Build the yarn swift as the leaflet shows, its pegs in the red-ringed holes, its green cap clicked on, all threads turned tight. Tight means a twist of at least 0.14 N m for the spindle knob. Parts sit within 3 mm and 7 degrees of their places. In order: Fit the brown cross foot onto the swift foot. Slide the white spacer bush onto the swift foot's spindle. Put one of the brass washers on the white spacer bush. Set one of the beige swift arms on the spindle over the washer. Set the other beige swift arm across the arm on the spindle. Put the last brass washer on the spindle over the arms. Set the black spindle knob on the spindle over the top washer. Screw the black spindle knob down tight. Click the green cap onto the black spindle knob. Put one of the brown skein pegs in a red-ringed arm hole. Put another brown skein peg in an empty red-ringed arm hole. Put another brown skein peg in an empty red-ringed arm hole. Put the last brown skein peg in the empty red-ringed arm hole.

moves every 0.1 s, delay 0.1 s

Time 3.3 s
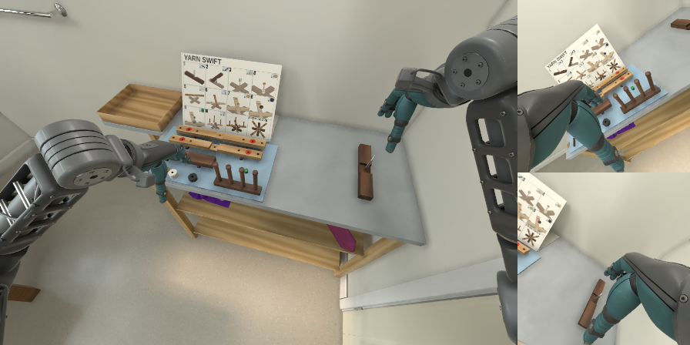C554 R573580334501600500526499597096t515488623i521606624m504606625r487607622e603590249 L451605318500600500475501403096t515512623i521394624m504394625r488393622e375606262 E515554

hold
R500499500 L500499500
R500495500e500495500 L500495500e500495500
R500490500e500490500 L500490500e500490500
R500485500e500485500 L500486500e500485499
R500482500e500481500 L500482500e500481499
R500477500e500477500 L500477500e500477500
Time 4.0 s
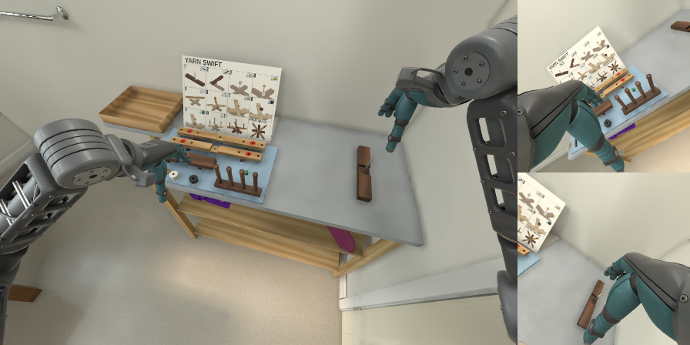C554 R574580333501600500526499597096t515488623i521606624m504606625r487607622e603588249 L451605318500600500475500403096t515512623i521394624m504394625r488393622e375605262 E515554

R500474500e499475501 L500474500e501476502
R500473500e499475501 L500474500e501477503
R500477500e499478501 L500476500e501479502
R500479500e500479500 L500478500e501479501
R500479500e500479500 L500479500e500479500
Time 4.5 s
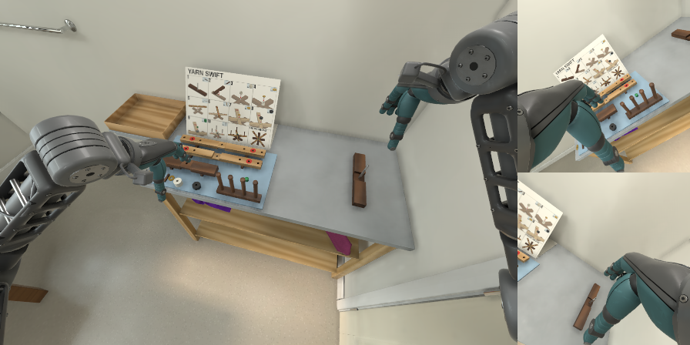C554 R574578333501600500526499597096t515488623i521606624m504606625r487607622e603588249 L451604318500600500475500403096t515512623i521394624m504394625r488393622e375604263 E515554

R500478500e500478500 L500479500e500479500
R500480500e500480500 L500480500e500479500
R500481500e500481500 L500481500e500480500
R500482500e500481500 L500481500e500481500
R500481500e500480500 L500481500e500480499
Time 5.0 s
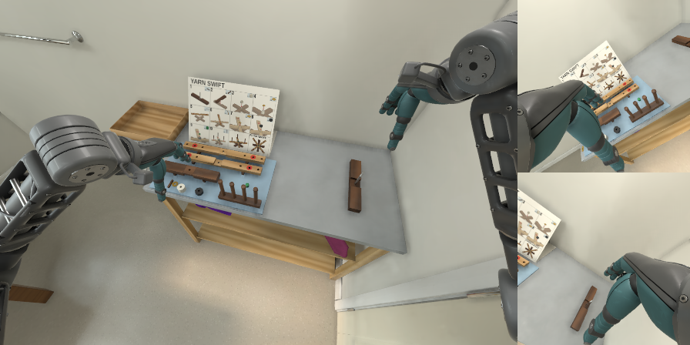C554 R574578334501600500526499597096t515488623i521606624m504606625r487607622e603589249 L452604318500600500475500403096t515512623i521394624m504394625r488393622e375605263 E515554

R500479500e500479500 L500479500e500479499
R500478500e500478500 L500478500e500478500
R500478500e500478500 L500478500e500478501
R500479500e500479500 L500479500e500479500
R500479500e500479500 L500480500e500479499
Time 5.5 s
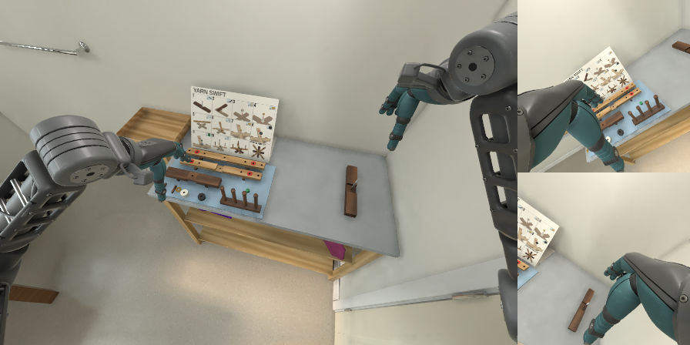C554 R574578334501600500526499597096t515488623i521606624m504606625r487607622e603587249 L452604318500600500475501403096t515512623i521394624m504394625r488393622e375604263 E515554

R500478500e500478500 L500478500e500478500
R500479500e500479500 L500479500e500478500
R500479500e500479500 L500479500e500479500
R500479500e500479500 L500479500e500479500
R500479500e500478500 L500478500e500479500
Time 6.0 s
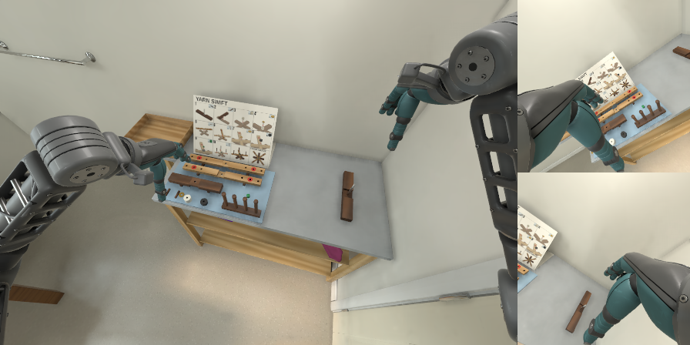C554 R574578334501600500526499597096t515488623i521606624m504606625r487607622e603588249 L452604318500600500475500403096t515512623i521394624m504394625r488393622e375604263 E515554

R500478500e500478500 L500478500e500478500
R500480500e500479500 L500480500e499478499
R500484500e501482499 L500484500e498480497
R500489500e501487498 L500489500e498485497
R500494500e501493499 L500494500e499492498
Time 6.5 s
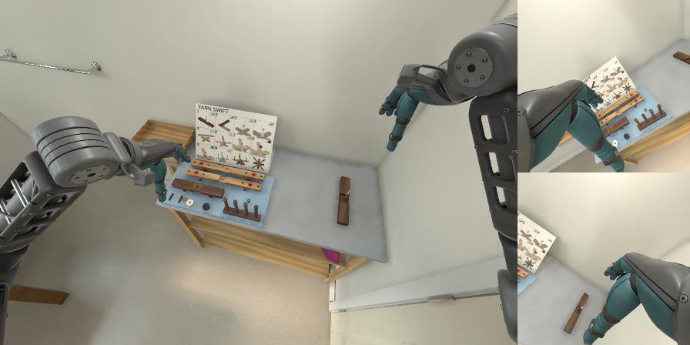C554 R574580334501600500526499597096t515488623i521606624m504606625r487607622e603589249 L451605318500600500475500403096t515512623i521394624m504394625r488393622e375605262 E515554

hold
hold
hold
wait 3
Li501500500r500507501
Li502500500m501500500r500533498
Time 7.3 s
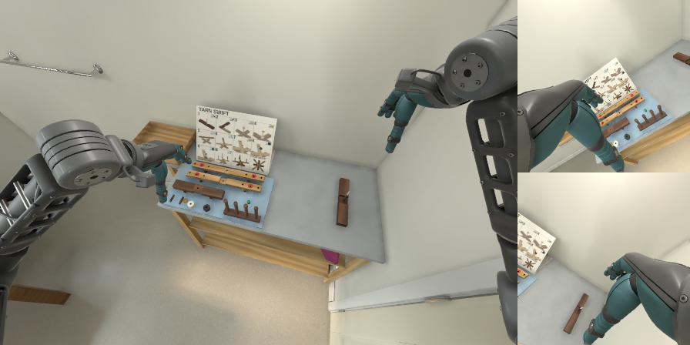C554 R574580334501600500526499597096t515488623i521606624m504606625r487607622e604590249 L451606318500600500475501403096t515512623i521394624m504394625r488393622e375606262 E515554

Lm502500500r501561474
Li502500500r502553453
Lr500528452
Lr501507474
Lr501501490
